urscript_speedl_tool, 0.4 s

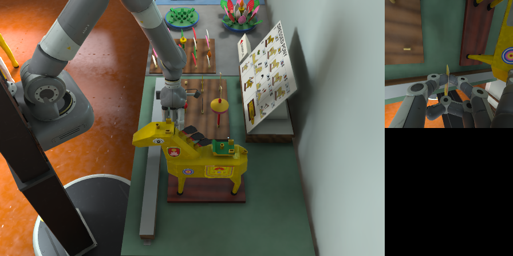R -82 1116 917, 0 94 -35, -1 -35 -94, 0, tips 0 -12 175, 30 126 155, 0 7 175, -30 -25 119. Base. Camera 1266, -1 78 63, 100 1 0

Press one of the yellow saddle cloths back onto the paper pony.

speedl(in_tool([-0.007, 0.045, 0.021, 0.00, 0.01, -0.02]), a=5)
rq_move(255)
set_thumb([0.000, 0.000, 0.000])
set_index([0.000, 0.000, 0.000])
set_middle([0.000, 0.000, 0.000])
set_ring([0.000, 0.000, 0.000])
set_base([0.000, 0.000, 0.000])
